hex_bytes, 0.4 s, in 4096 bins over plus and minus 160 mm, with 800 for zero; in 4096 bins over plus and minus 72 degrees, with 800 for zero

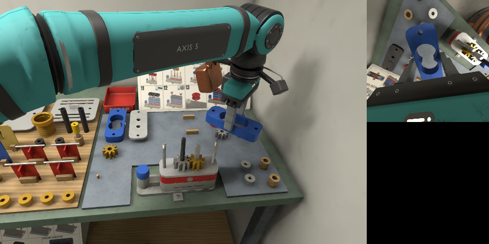R 150 365 476, 0 100 0, -57 0 -82, 56. Camera 512, 3 63 78, 100 -5 0

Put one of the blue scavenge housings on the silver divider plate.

7A1A0D68780B804C78974
